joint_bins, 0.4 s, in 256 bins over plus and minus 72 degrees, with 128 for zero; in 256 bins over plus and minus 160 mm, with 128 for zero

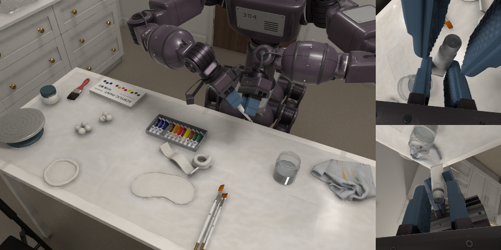R joints 104 44 -60 88 -72 66 104, 710 67 261, -13 65 -75, -69 -60 -39, 24. L joints 105 63 -76 125 41 -85 46, 693 109 222, 72 2 -70, -49 -70 -52, 19. Torso joints 119. Camera 1417 254 849, -65 -31 -69, -44 90 0

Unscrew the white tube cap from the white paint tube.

128 128 127 128 129 128 136 66 128 128 128 128 128 128 128 46 128
